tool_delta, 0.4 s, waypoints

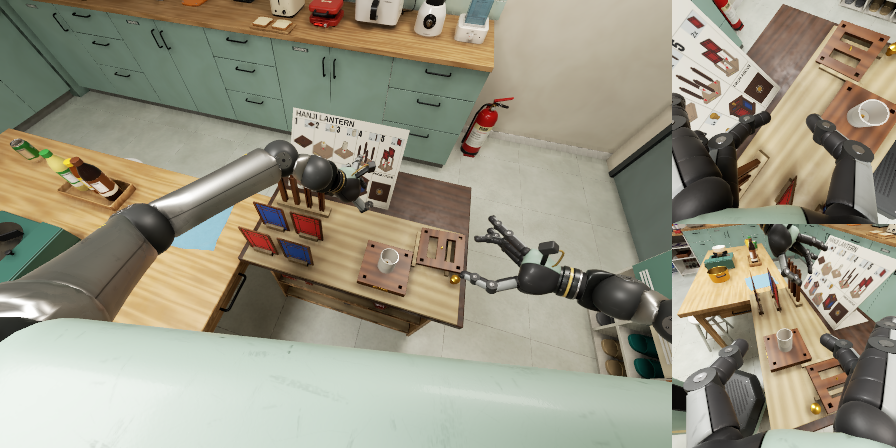R 315 546 248, -78 37 50, 53 -2 85, 85, tips 0 -52 145, 23 100 131, 0 50 147, -23 100 131. L 84 603 478, 56 75 36, 25 26 -93, 41, tips 0 36 145, 23 -102 129, 0 -23 146, -23 -99 132. Base. Head 6 58. Camera 851, 0 85 52, 100 0 0

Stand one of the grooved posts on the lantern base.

R500500500500500500501t500499500i500502498m500500500r500502498 L417435463520497457484t500491499i500501501m500506499r500497497 B500500500
